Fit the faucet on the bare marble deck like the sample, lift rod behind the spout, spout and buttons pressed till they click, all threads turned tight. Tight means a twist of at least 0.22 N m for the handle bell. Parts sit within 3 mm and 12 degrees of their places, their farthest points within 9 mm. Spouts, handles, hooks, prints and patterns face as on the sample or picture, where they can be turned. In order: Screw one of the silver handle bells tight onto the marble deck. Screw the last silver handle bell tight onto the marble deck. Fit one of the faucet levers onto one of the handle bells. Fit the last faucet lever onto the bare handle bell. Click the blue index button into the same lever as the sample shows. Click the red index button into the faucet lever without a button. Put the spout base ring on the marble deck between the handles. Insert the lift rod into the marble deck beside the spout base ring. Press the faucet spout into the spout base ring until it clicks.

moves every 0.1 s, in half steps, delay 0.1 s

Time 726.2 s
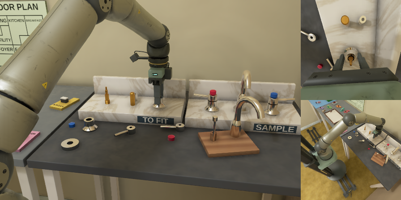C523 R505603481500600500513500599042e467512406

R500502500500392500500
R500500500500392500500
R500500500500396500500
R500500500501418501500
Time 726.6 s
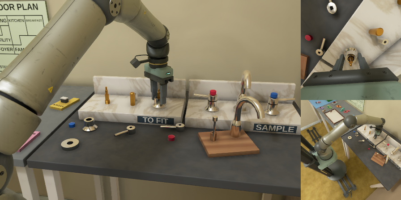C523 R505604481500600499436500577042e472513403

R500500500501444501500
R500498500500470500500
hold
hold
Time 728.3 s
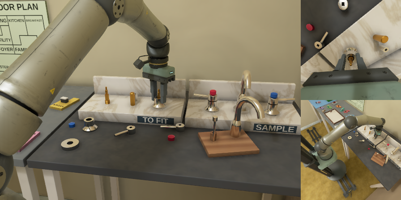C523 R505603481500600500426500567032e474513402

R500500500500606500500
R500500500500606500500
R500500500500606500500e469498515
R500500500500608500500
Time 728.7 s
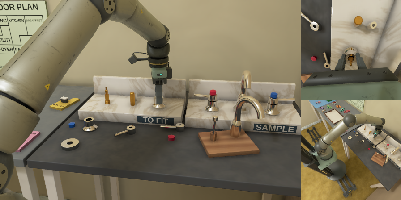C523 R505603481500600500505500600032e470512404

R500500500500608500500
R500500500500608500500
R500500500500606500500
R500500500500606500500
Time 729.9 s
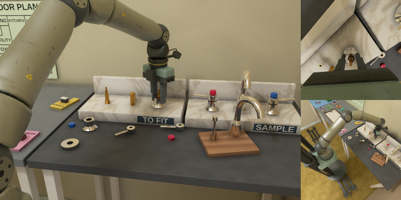C523 R505604481500600500564500423032e453515413

R500500500500530500500
R500500500500510500500
hold
hold
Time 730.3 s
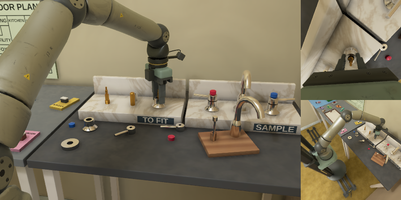C523 R505604481500600500548500412032e452516414

R500500500500528500490
R500500500500558500500
R500502500500580500500
R500502500500590500500
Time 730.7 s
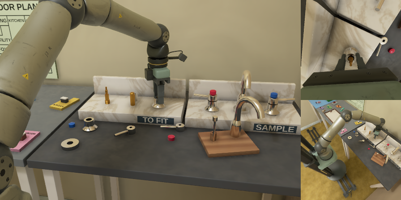C523 R505604481500600500523500403032e451516414

R500502500500582500500
R500502500500560500500
R500500500500534500500
hold
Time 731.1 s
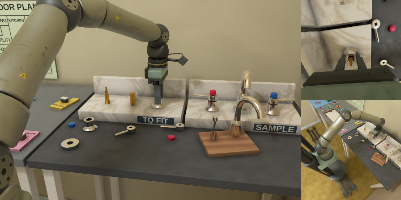C523 R505604481500600500474500403032e448518416

hold
R500500500500502500514
hold
hold
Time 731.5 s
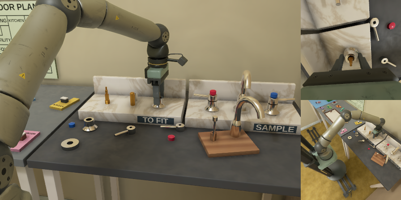C523 R505604481500600500471500404045e448518416

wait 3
R500480500
R500460500
R500442500500498500500
R497438497500494500500
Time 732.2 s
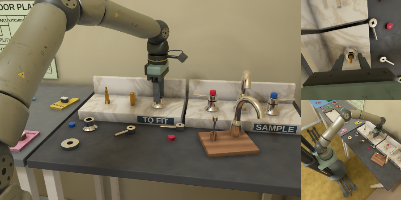C523 R505599481500600500471500404045e448517415

R484448493500482500500
R470466491500470500500
R460482487500464500500
R454490484499464501500
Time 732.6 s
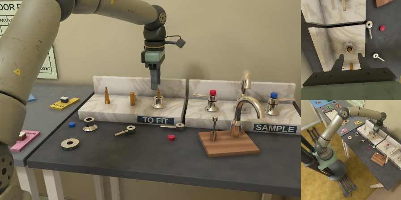C523 R502589480501600500484500401045e445510411

R453496483499464501500e468470481
R451500484500464500503
R451502484500464500500
R453504483500464500500
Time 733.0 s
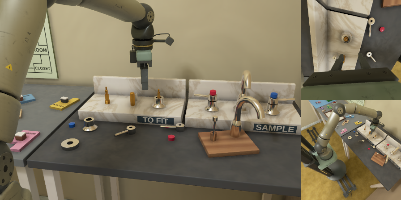C523 R493587476500600500508500400047e439503407

R454506484500464500500
R454506484500464500500
R453508486500464500500
R454508484500466500500
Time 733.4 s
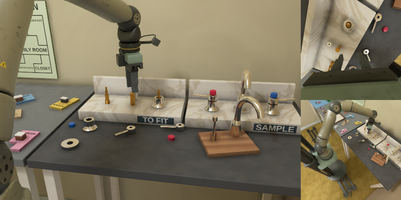C523 R483588473500600500535500406048e435498402

R453508483499466501500
R453510483499464501500
R456512486500464500500
R454514484500464500500
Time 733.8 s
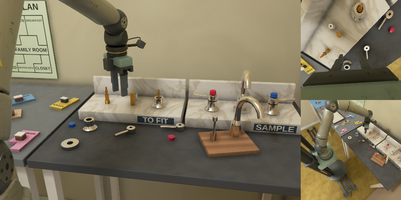C523 R471590469500600500561500421048e432493397

R454514484500464500500
R454514484500464500500
R456516486500464500500
R456518486500464500500
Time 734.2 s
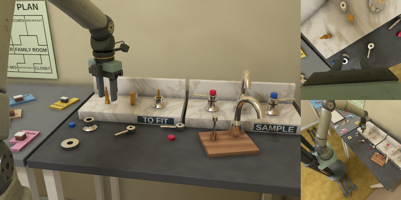C523 R463593466500600500579500438048e430490393

R457520484500464500500
R459520486500466500500
R460526487500466500500
R464530488499464499500
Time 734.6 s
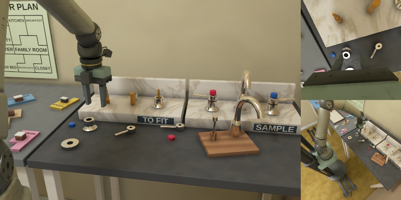C523 R452598462500600501594500465048e428489390

R473532491500470500500
R484532493499478501500
R494520497
R499506501500498500500
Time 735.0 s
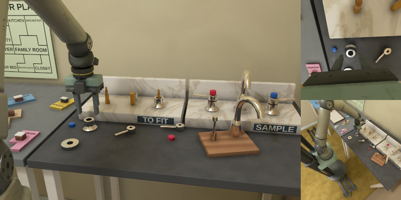C523 R446605460500600500599500487048e427489392

hold
hold
R501516499
R501532499
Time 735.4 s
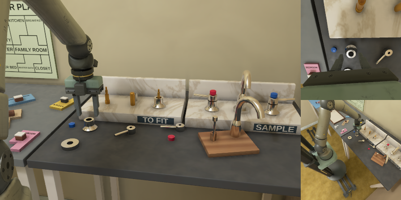C523 R446605460500600500599500488048e427490392

R500536500e495516520
R501530501
R500518500
hold
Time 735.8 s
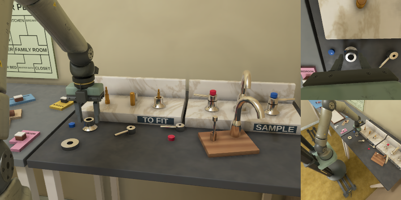C523 R446612460500600500599500488048e427493396

hold
R500500500500500500460
R500500500500500500460
R500500500500500500460
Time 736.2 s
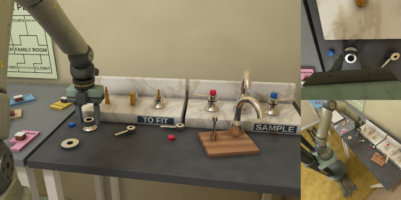C523 R446613460500600500599500488042e427493396

R500500500500500500490
R500500500500500500490
R500500500500500500490
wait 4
R501482501500492500500
R500464503500484500500
R503454506500476500500
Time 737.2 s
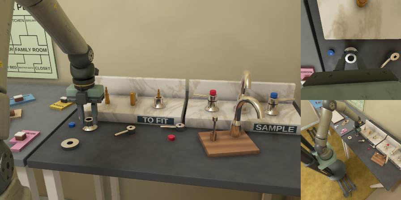C523 R446612460500600500600500490032e427492395

R504454510500470500500
R506454514500466500500
R506454520500464500500
R511458524500464500500
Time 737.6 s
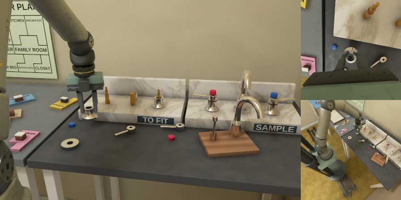C523 R447603461500600500600500508032e429489391

R511460527500464500500
R511462529500464500500
R512464534500464500500
R514468535500466500500
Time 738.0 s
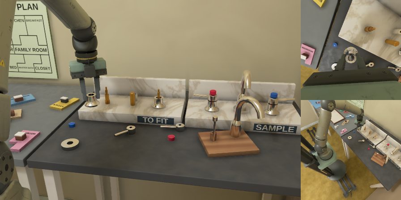C523 R449593468500600500592500539032e432489391

R515470536500466500500
R515474539500464500500
R517476541500464500500
R517480541500466500500
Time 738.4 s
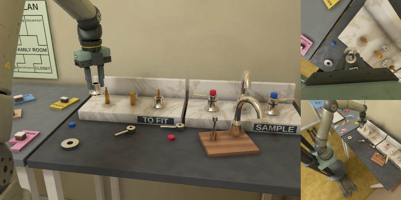C523 R452586476500600500578500562032e436492394

R518482542500466500500
R518490545501464501500
R517498543501466501500
R512510534501472499500
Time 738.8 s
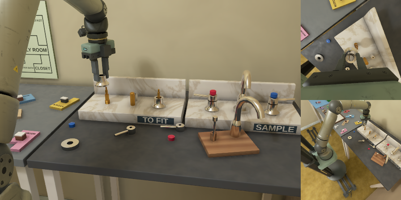C523 R455582484500600499562501579032e440497400

R508520521501480499500
R503516508500488500500
R501506501500496500500
hold
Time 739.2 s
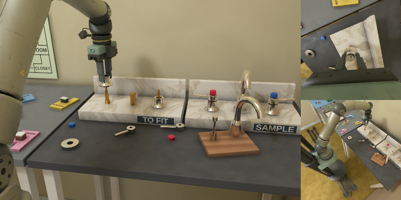C523 R458585490500600500545500589032e442502405

hold
R500504500
R497510500
R497516500
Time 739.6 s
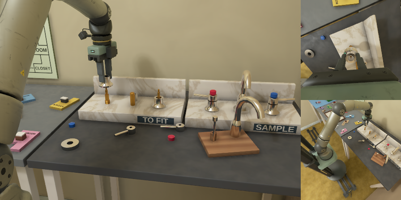C523 R458586490500600500545500589032e442502405

R500518500
R500526500
R500534500
R500540500
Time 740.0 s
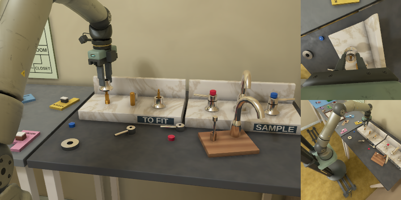C523 R458590490500600500545500589032e442503406

R501538499
R500538500
R500536500e495512511
R500528500
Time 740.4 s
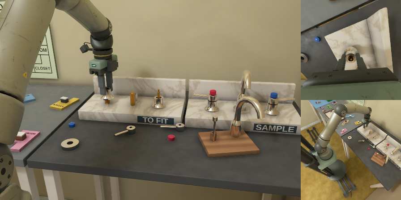C523 R458597490500600500545500589032e442505408

R500516500
hold
hold
R500504500500528500500
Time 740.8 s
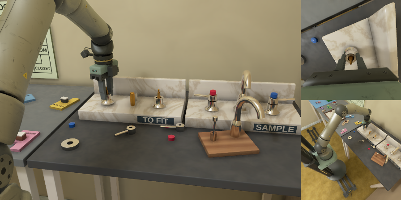C523 R458602490500600500545500589032e442507409

R500504500500560500500
R500504500500584500500
R500502500500598500500
R500502500500604500500
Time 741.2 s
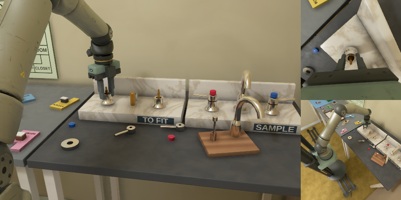C523 R458602490500600500569500573032e439507410

R500502500500604500500
R500502500500604500500
R500500500500604500500
R500500500500604500500e466508507
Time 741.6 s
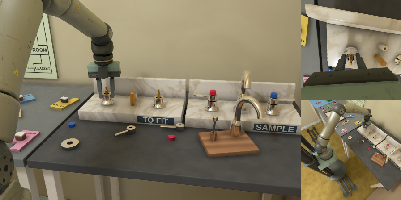C523 R458602490500600500600500494032e433508411

R500500500500604500500
R500500500500604500500
R500500500500604500500
R500500500500604500500
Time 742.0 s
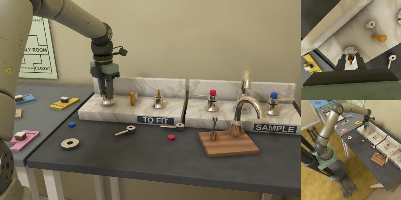C523 R457602490500600500566500425032e427510412

R500500500500604500500
R501500499500604500500
R501500499500604500500
R501500499500604500500e469520509
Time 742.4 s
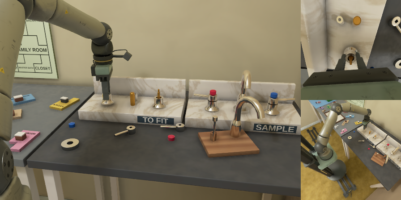C523 R457602490500600500493500400032e421512413

R501500499500604500500
R501500499500604500500
R501500499500604500500
R501500499500604500500
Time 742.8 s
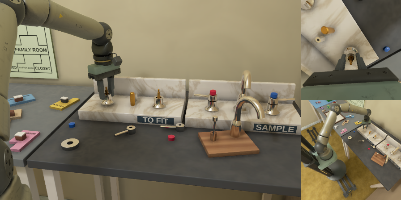C523 R457602490500600500424500434032e415516415

R500500497500600500500
R500500497500580500500
R500500497500554500510
R500500497500528500500
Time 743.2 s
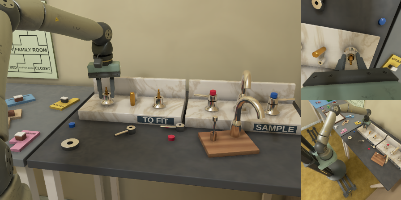C523 R458602490500600500400500500032e411519416

hold
hold
R500502500500494500500
R500502500500470500500
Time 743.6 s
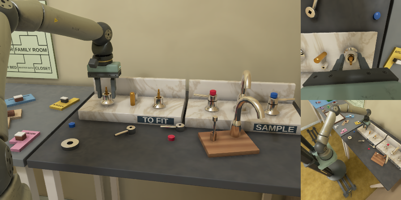C523 R458602490500600500401500513042e411520416

R500500500500442500500e508494500
R500500500500416500500
R500500500500400500500
R501498501500394500500
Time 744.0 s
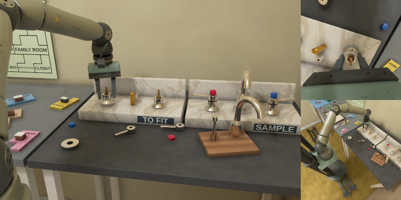C523 R457603490500600500404500473042e412518416

R500500500500392500500
R499500501500392500500
R500500500500392500500
R500498500500392500500e521488495
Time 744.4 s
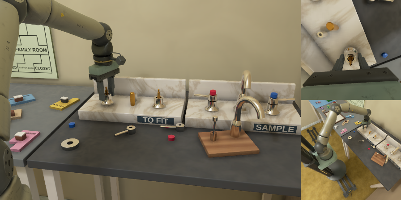C523 R457603490500600500454500411042e418514414

R500500500500392500500
R500500500500392500500
R500500500500392500500
R500500500500392500500
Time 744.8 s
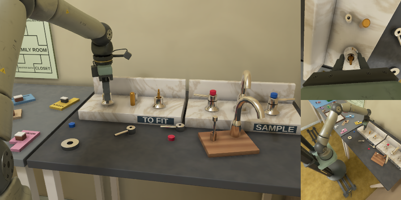C523 R458603490500600500534500406042e424511413

R500500500500392500500
R500500500500392500500
R500500500500392500500
R500498500500392500500
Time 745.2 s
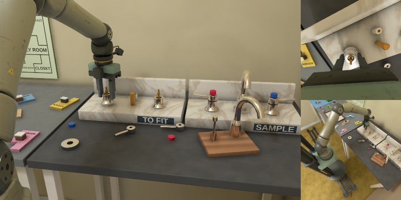C523 R457603490500600500587500451042e431508411

R500500500500392500500e521494495
R500500500500392500500
R500500500500392500500
R500500500500392500500
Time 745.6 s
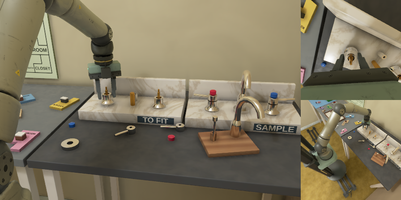C523 R457603490500600500592500540042e436507410

R500500500500392500500
R500500500500392500500
R500500500500392500500
R500500500500392500500
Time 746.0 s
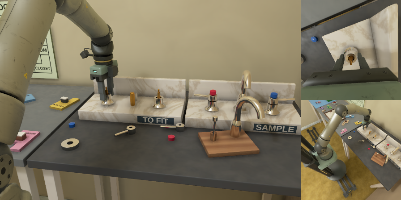C523 R458603490500600500533500594042e443507409

R500500500500392500500
R500500500500392500500
R500500500500392500500
R500500500500392500500e524504495
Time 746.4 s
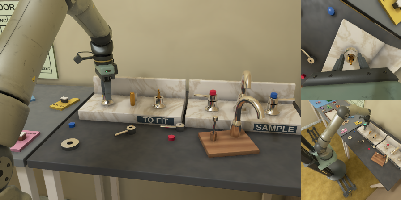C523 R457602490500600500453500588042e450507408

R500500500500396500500
R500500500500418500500
R501500499499444501500
R500502500499470501500
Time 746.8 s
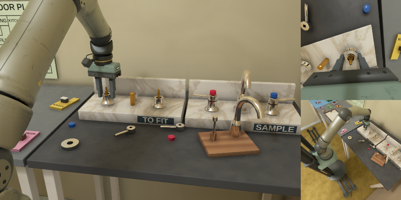C523 R458602490501600500406501534042e455508407

hold
hold
R500498500501500501460
R500498500500500500460
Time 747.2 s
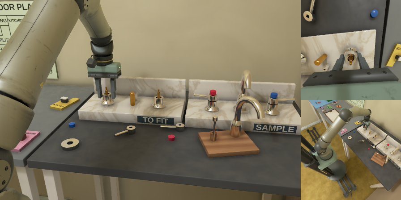C523 R457603490500600499402500521042e456509407

R500500500500500500468
hold
hold
hold
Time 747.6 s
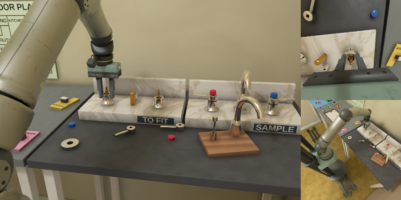C523 R458603490500600500402500520032e456509407

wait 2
R500500500500530500500
R500500500500562500500
R500500500501586499500
R500500500500600500500
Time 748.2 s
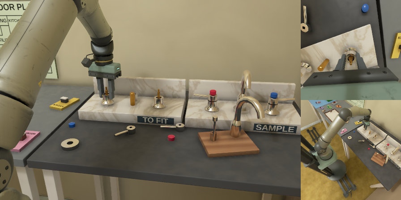C523 R458603490500600500409500542032e455508407

R500500500500608500500
R500500500500608500500e463494504
R500500500500608500500
R500500500499608499500
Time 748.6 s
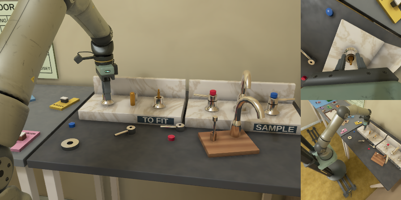C523 R457603490499600500475500597032e448507408

R500500500500608500500
R500500500500608500500
R500500500499608499500
R500500500499608499500
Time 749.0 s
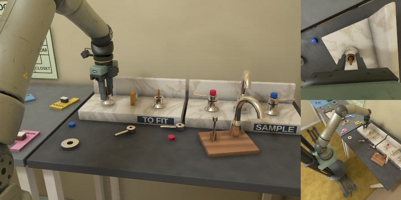C523 R458603490500600500554500584032e442507409

R500500500500608500500
R501500499500608500500
R500500500500608500500
R499500499500608500500e465508508
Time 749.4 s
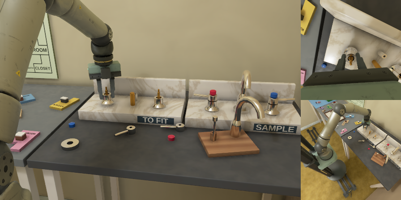C523 R458603490500600501598500517032e436507410

R499500499499608501500
R499500499499608501500
R499500499500608500500
R499500499500608500500
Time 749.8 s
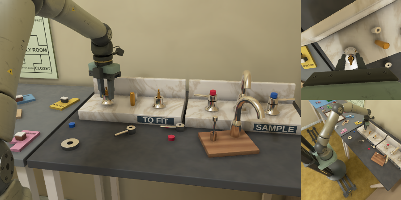C523 R458603490500600500586500448032e429509412

R499500499499608501500
R500500500500608500500
R499500499500608500500
R499500499500608500500e469516509
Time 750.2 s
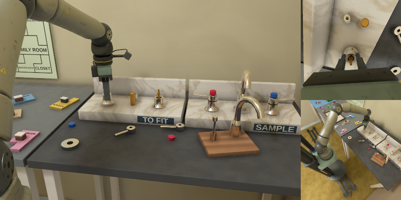C523 R458603490501600500520500402032e423511413

R499500499500608500500
R500500500500608500500
R500500500500608500500
R500500500500608500500
